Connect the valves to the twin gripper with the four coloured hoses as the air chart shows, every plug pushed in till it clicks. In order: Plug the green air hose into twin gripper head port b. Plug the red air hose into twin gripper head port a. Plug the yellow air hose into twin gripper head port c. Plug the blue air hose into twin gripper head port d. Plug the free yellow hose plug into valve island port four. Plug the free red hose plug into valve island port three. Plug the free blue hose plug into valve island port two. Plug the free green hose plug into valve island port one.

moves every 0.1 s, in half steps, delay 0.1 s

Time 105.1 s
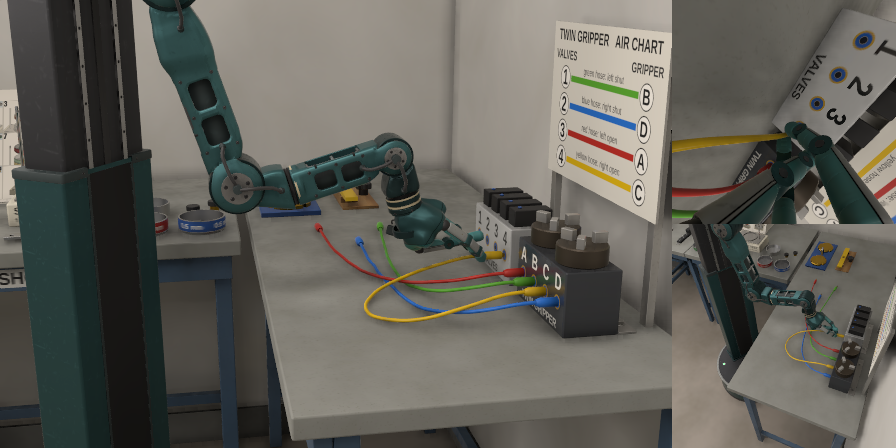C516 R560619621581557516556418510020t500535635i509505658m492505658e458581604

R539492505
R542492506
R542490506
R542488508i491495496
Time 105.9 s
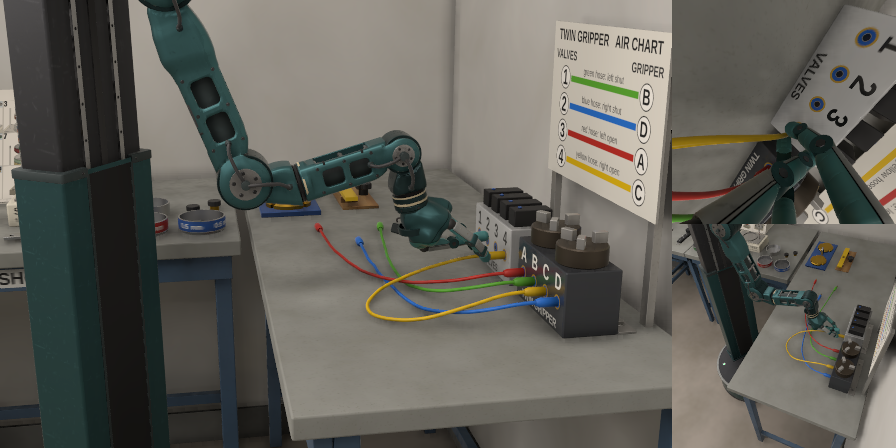C516 R561619621579559516558419511020t500535635i509505658m492505658e462580605

R498496501
R487498500
R480500498
R484500496
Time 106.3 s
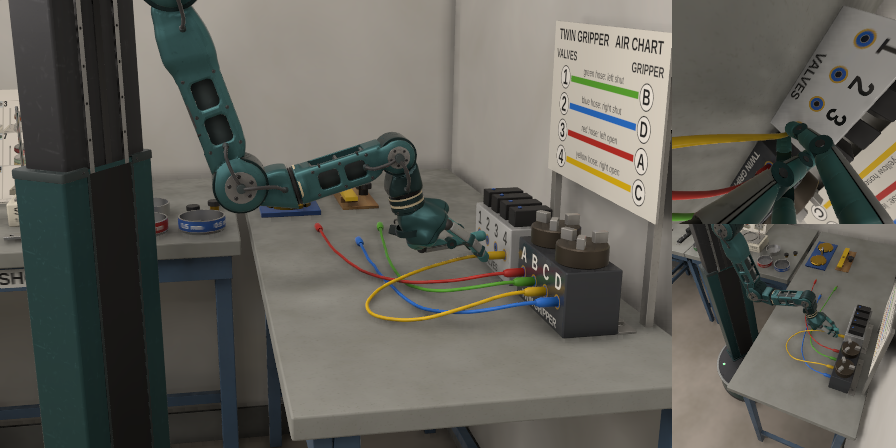C516 R560619621581557516556418511021t500535635i509505658m491505658e459581604

hold
hold
Ri506503500m494503501
hold
Ri506503500m494503500
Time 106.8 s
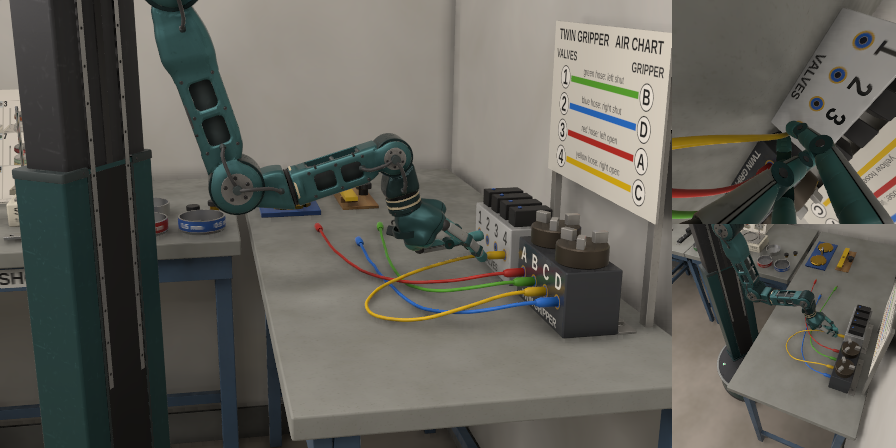C516 R559619621581556516555417511023t500535635i511506659m490506659e457582604

Ri506503500m494503500
R500500500i506503500m494503500
Ri506503500m494503500
Ri506503499m494503500
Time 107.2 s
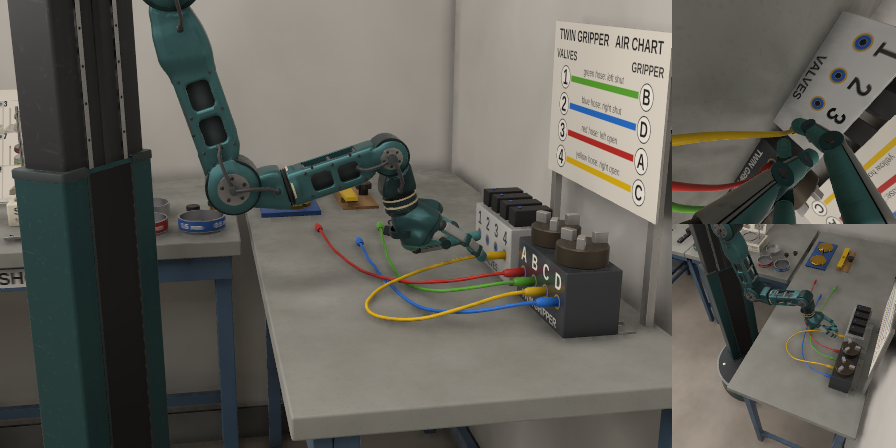C516 R558619620581556516555417511033t500535635i518510658m483510659e456582604

Ri506503499m494503499
Ri504502499m494503499
Ri500500498
Ri498499498m499500498
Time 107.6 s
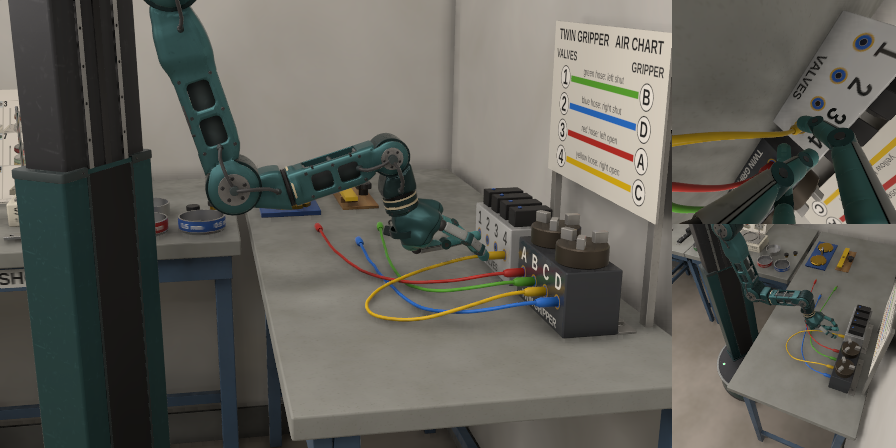C516 R558619620581556516555417511043t500535635i524514657m477513658e456582604

Ri497498498m501499498
R500498500i495497503m506496503
R498494499500494500500i494496506m508496505
R492488500500486500500
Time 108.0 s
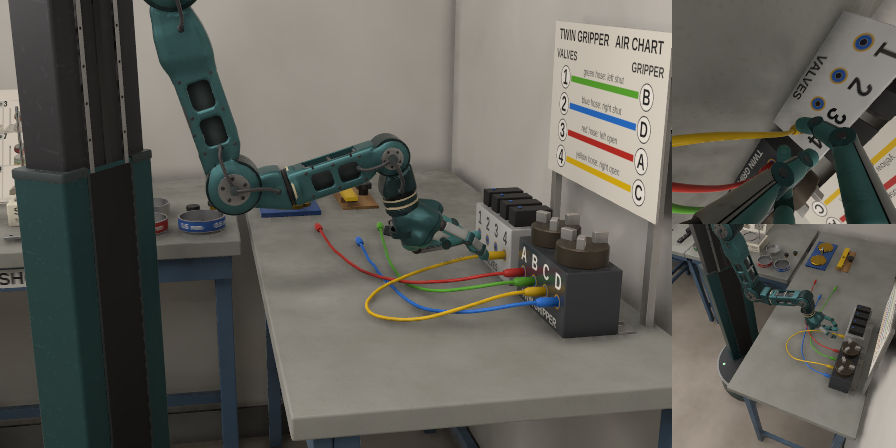C516 R558619620581556516555417511041t500535635i521512656m477513657e456582604

R478478509500476500500
R463470522501468502500m505497500
R446470544501464502500m502499500
R434478564498462501500
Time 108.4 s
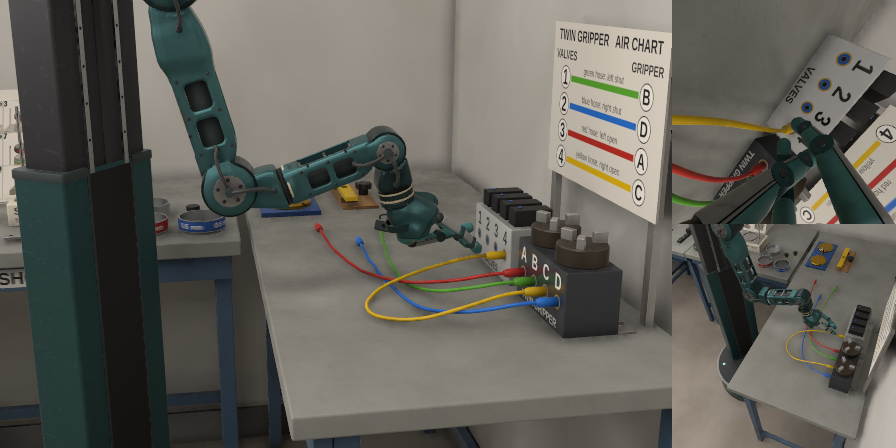C516 R554615623578556528553417519032t500535635i516509661m483510662e454582603

R429486576498460501500
R430492578501460502500
R432498577501460502500
R432500579500462500500
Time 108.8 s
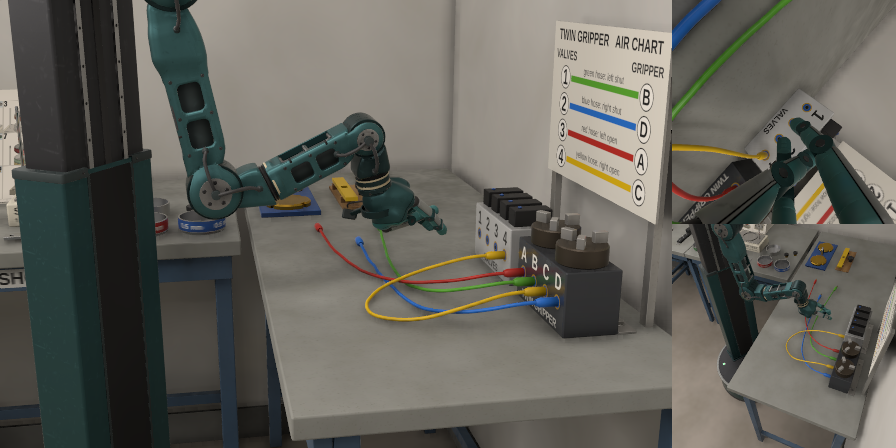C516 R539611638566557548547418534031t500535635i516509661m485509661e448583603

R433502581500462500500
R433502581501460502500
R433502581499460502500
R433504583498460501500
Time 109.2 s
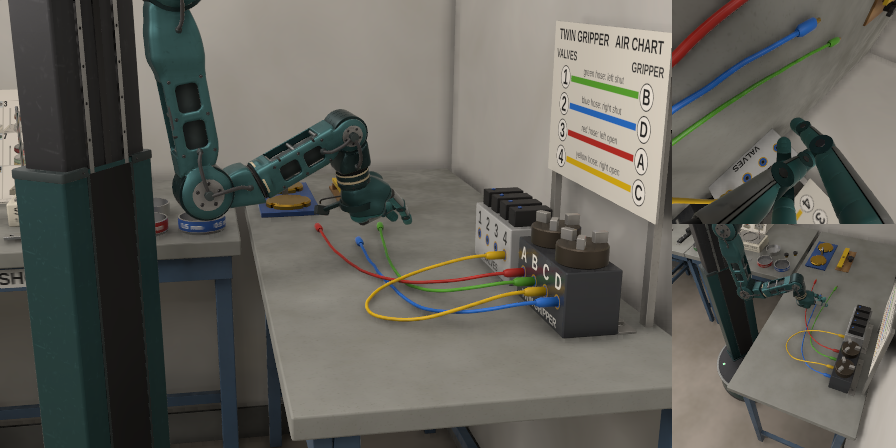C516 R525612655551558564536419545031t500535635i516509661m485509661e444584604

R435506582500460500500
R435508582501460502500
R437508582501462502500
R438510584498462501500
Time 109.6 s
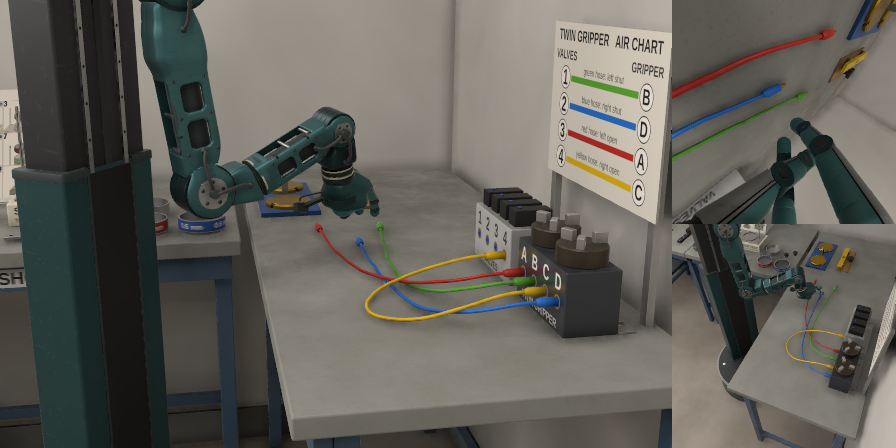C516 R511613673530559575522419555031t500535635i516509661m485509661e444584606

R438510584498460501500
R439514581500460500500
R450514568500464500500
R461514552500468500500
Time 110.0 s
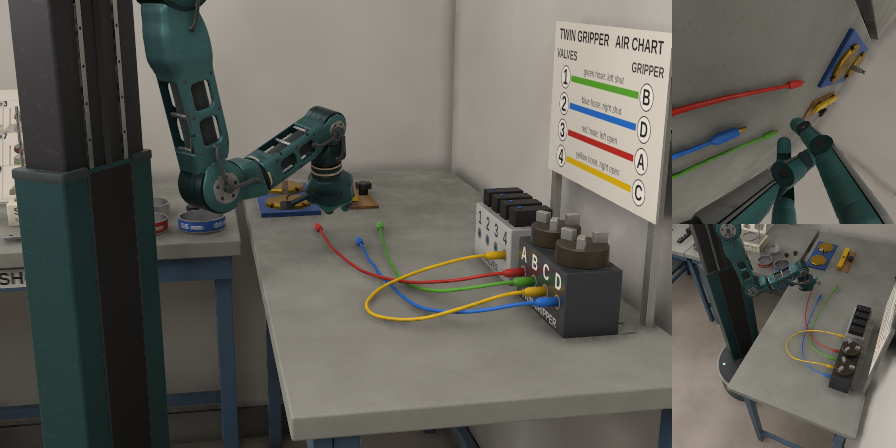C516 R497615690509560580506420559031t500535635i516509661m485509661e447583611

R476508532500476500500
R488506516500484500500
R495502506
hold
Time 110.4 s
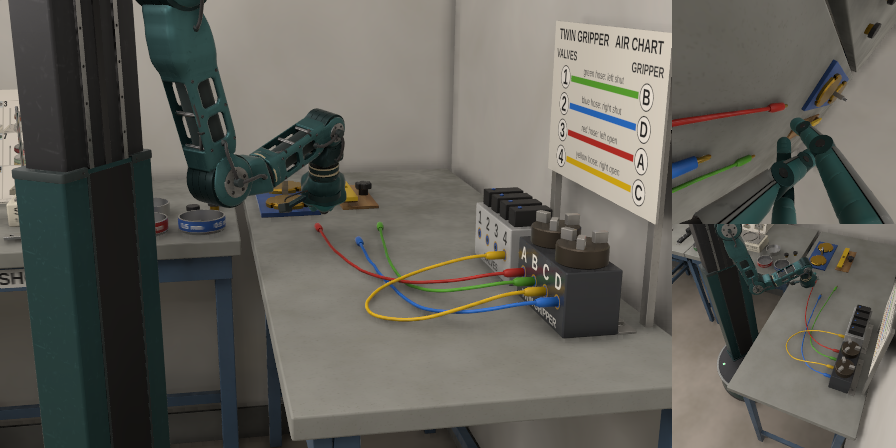C516 R491617698494560580495420560031t500535635i516509661m485509661e450582615

hold
hold
R502510499
R499520498
R499526498498500501500
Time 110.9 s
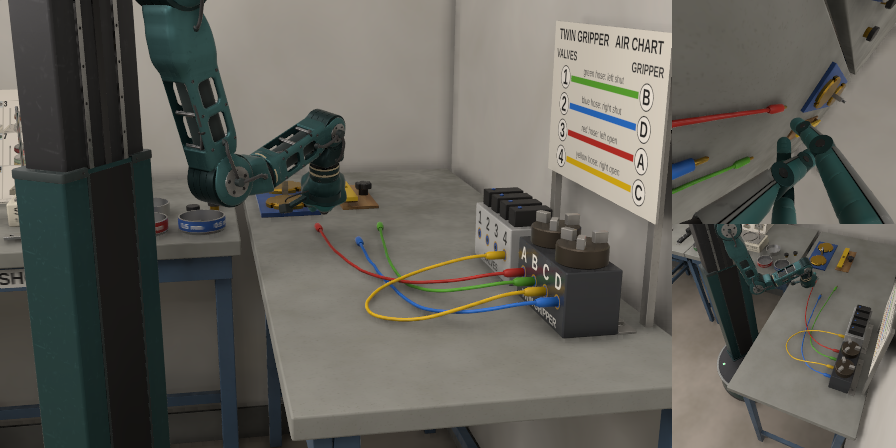C516 R491618699494560580495420560031t500535635i516509661m485509661e450582616

R499528498
R500532500
R499534498
R500530500
